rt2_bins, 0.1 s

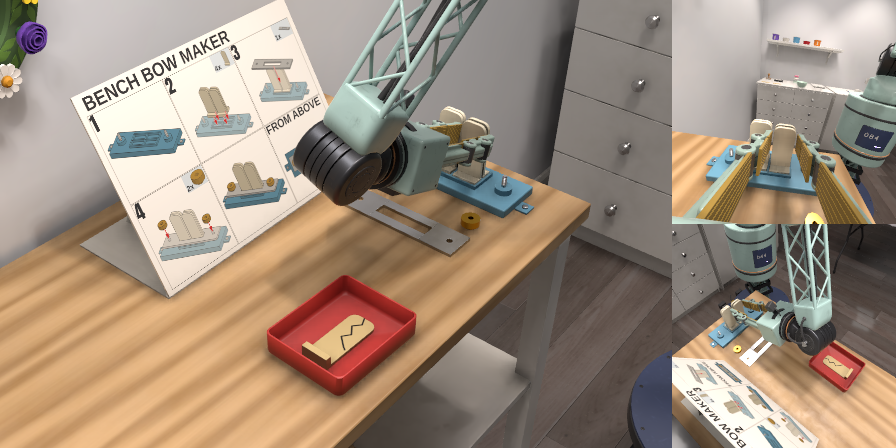R 573 -314 101, -89 -30 -35, -33 95 0, 47. Base. Camera 1419 653 881, -43 -68 -60, -85 53 1

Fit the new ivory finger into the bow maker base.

0 128 128 128 127 128 128 164 128 128 128
